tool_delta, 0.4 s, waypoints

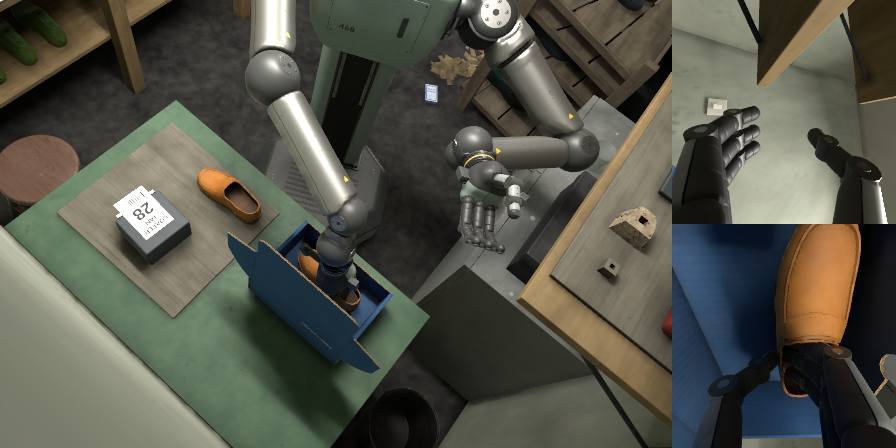R 193 1147 335, 14 98 -11, 59 0 81, 4, tips 0 -14 145, 23 8 146, 0 8 147, -23 8 147. L 389 705 329, -8 -41 -91, 22 -90 38, 55, tips 0 37 145, 23 -36 147, 0 -36 147, -23 -36 147. Base. Camera 1197, 16 90 40, 99 -17 0

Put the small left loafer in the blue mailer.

R493501454500500500529t500485500i500517500m500516499r500517499 L500500500500500500501t500500500i500500500m500500500r500500500 B500500500
